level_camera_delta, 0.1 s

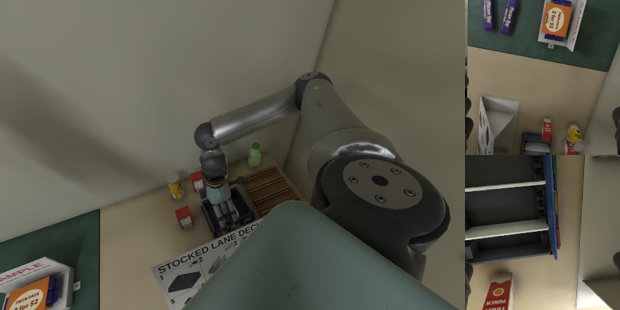R -44 650 333, 5 99 -11, 44 -12 -89, 126, tips 0 -75 145, 23 102 130, 0 74 147, -23 102 129. L -517 282 86, 0 100 0, -51 0 86, 126, tips 0 76 145, 23 -74 147, 0 -74 147, -23 -74 147. Base. Head -46 47. Camera 799, 0 74 68, 100 0 0

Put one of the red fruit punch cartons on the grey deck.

R482500501501500501490t500509500i500501499m500492500r500500500 L500500500 B500500500
